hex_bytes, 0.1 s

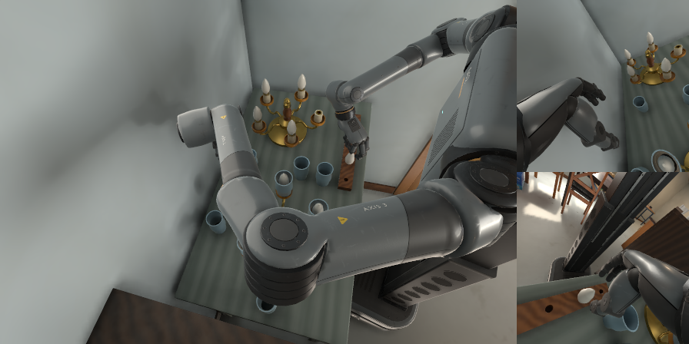R 268 886 619, -1 100 1, 50 1 -87, 51, tips 16 13 123, 27 80 125, 6 81 124, -13 40 66. L -169 654 496, 0 100 0, 19 0 -98, 76, tips 16 0 124, 28 -93 125, 6 -93 125, -13 -40 67. Base. Camera 1018, -7 86 51, 100 8 0

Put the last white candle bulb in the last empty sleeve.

80280A81080080080078680080080080080080080080080080080080080080080080080080035A800800800800800800800800800800800800800800800
